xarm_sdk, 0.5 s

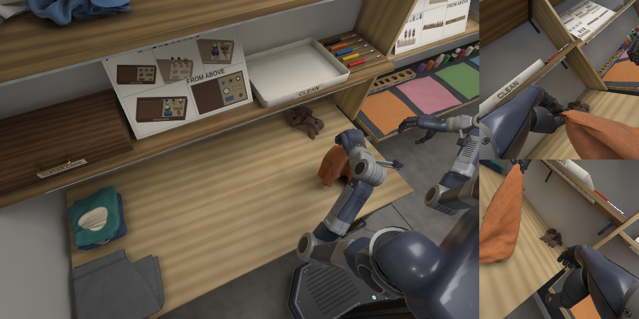R 419 -399 201, 22 13 -97, 84 47 26, 69, tips 15 5 124, 21 89 125, 4 89 125, -12 90 122, -27 89 109. L 464 -68 293, 43 -24 -87, -76 42 -49, 0, tips 15 -40 125, 22 -52 126, 3 -48 125, -12 -47 122, -28 -48 109. Base. Camera 118 536 1063, 50 -23 -84, -44 -90 -1
right.set_servo_cartesian([419.4, -398.7, 201.5, 164.9, -0.4, 119.2])
right.set_gripper_position(614)
right.move_thumb(14.8, 4.8, 124.1)
right.move_index(21.1, 89.0, 125.2)
right.move_middle(3.9, 89.3, 125.1)
right.move_ring(-12.2, 89.6, 121.6)
right.move_little(-26.8, 88.8, 108.8)
left.set_servo_cartesian([463.5, -68.5, 293.2, -150.5, -0.4, -118.8])
left.set_gripper_position(0)
left.move_thumb(14.9, -39.6, 124.9)
left.move_index(22.5, -52.0, 126.2)
left.move_middle(3.4, -48.2, 124.7)
left.move_ring(-12.3, -46.8, 121.6)
left.move_little(-27.9, -48.5, 109.1)
base.move(0.0, 0.0, 0.0)

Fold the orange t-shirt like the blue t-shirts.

right.set_servo_cartesian([419.3, -398.6, 201.5, 164.9, -0.4, 119.2])
right.set_gripper_position(617)
right.move_thumb(14.8, 4.6, 124.1)
right.move_index(21.1, 89.2, 125.2)
right.move_middle(3.9, 89.5, 125.2)
right.move_ring(-12.2, 89.8, 121.6)
right.move_little(-26.7, 88.8, 108.8)
left.set_servo_cartesian([463.5, -45.9, 383.1, -136.9, -0.7, -127.9])
left.move_thumb(20.4, -78.3, 102.6)
left.move_index(17.9, -27.3, 113.9)
left.move_middle(4.6, -38.5, 119.0)
left.move_little(-27.8, -48.4, 109.1)
base.move(0.0, 0.1, 0.0)
